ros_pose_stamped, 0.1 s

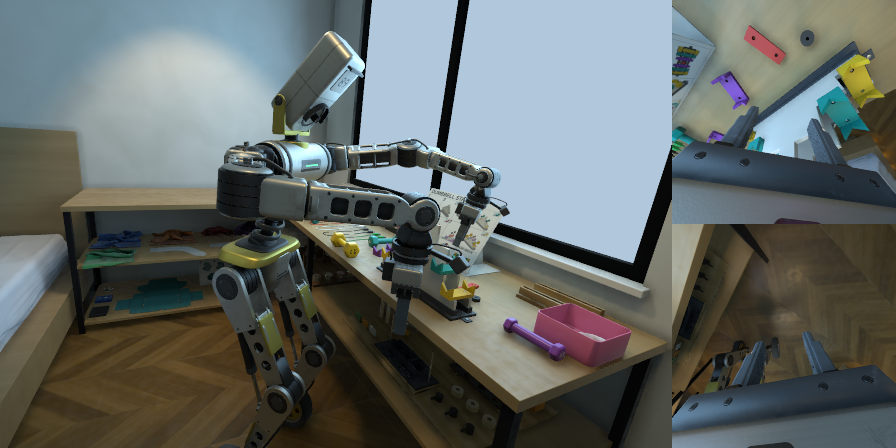R 481 -310 148, -1 0 -100, 14 -99 0, 52. L 543 214 182, -22 2 -97, -11 -99 0, 69. Base. Camera 572 -884 471, -37 89 -25, 91 40 8
right_pose: {position: {x: 0.4810, y: -0.3095, z: 0.1477}, orientation: {x: -0.998, y: -0.068, z: 0.003, w: 0.000}}
right_gripper: {position: 0.0518}
left_pose: {position: {x: 0.5431, y: 0.2142, z: 0.1824}, orientation: {x: -0.992, y: 0.057, z: 0.113, w: 0.006}}
left_gripper: {position: 0.0693}
base: {forward: 0.0000, left: 0.0000, turn_left: 0.000}

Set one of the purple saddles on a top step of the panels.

right_pose: {position: {x: 0.4811, y: -0.3093, z: 0.1479}, orientation: {x: -0.998, y: -0.068, z: 0.003, w: 0.000}}
left_pose: {position: {x: 0.5375, y: 0.2488, z: 0.1599}, orientation: {x: -0.996, y: -0.016, z: 0.087, w: -0.003}}
